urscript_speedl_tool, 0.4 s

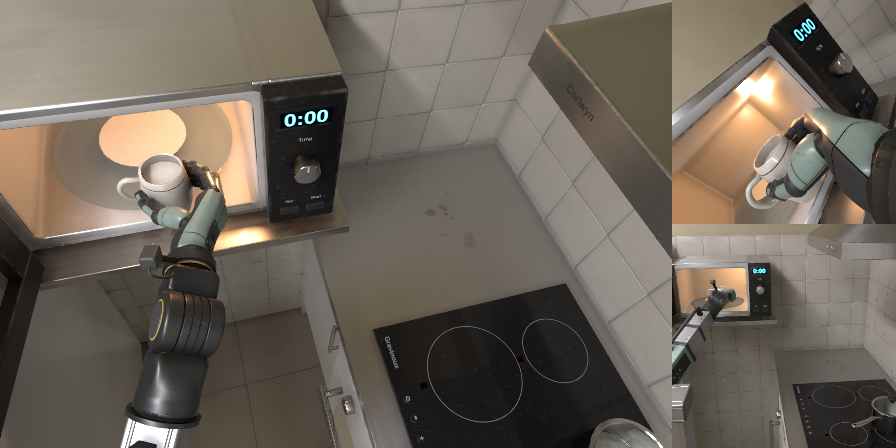R -196 566 441, -71 16 69, 70 0 72, 60, tips 15 9 124, 21 82 125, 4 84 126, -13 85 122. Camera 1045, 7 83 56, 100 -8 0

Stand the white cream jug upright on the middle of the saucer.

speedl(in_tool([0.037, 0.073, 0.209, -0.06, 0.02, -0.02]), a=5)
rq_move(136)
set_thumb([0.000, 0.000, 0.000])
set_index([0.000, 0.000, 0.000])
set_middle([0.000, 0.000, 0.000])
set_ring([0.000, 0.000, 0.000])
